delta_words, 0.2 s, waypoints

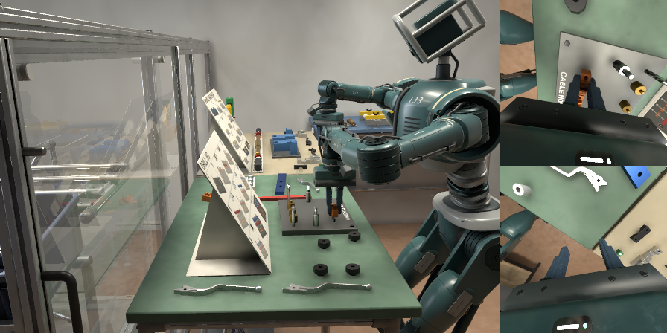R 284 357 1770, 0 100 1, -75 -1 66, 56. L 222 444 1264, 0 100 -1, -100 0 2, 15. Base. Camera 493, -1 24 97, 100 4 0

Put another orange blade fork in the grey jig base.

R near 1 tipaway 0 L left 1 down 6 away 1 close 15 B500499500
